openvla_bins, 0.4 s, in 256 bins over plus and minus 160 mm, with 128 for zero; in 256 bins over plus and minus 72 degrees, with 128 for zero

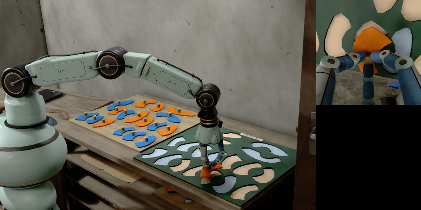R 183 206 1524, 6 93 35, 49 28 -82, 11, tips 0 -14 146, 11 6 146, -12 7 146. Base. Camera 817, -6 -93 -36

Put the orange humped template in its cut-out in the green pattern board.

129 129 130 128 127 129 0 128 126 129 130 129 129 126 129 129 128 128 128
